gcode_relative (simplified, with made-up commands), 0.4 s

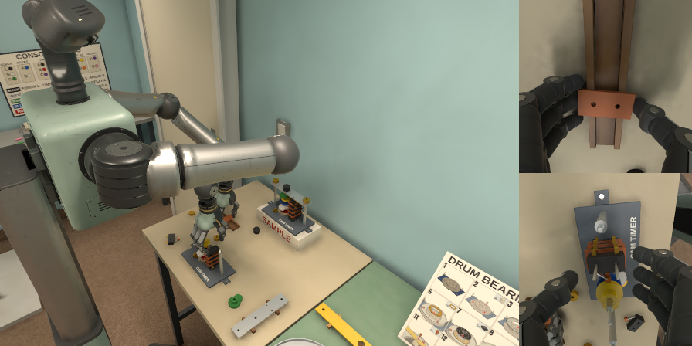R 337 -51 133, 0 0 -100, -100 1 0, 58, tips 0 -39 145, 23 36 146, 0 37 146, -23 37 147. L 520 146 18, -3 0 -100, 100 2 -3, 54, tips 0 37 145, 23 -31 146, 0 -35 147, -23 -31 146. Base. Camera -56 -811 939, 53 66 -53, 78 -62 0

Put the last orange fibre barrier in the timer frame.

T1 G91 G1 X-4.4 Y-23.9 Z1.5 A-0.1 B0.6 C-1.0 S48.3
T1 M100 (thumb) 0.0 5.9 0.0
T1 M100 (index) 0.0 -4.2 0.0
T1 M100 (middle) 0.0 -5.7 -0.1
T1 M100 (ring) 0.0 -5.4 0.0
T2 G91 G1 X-1.1 Y-0.6 Z26.9 A0.0 B0.0 C0.0 S39.6
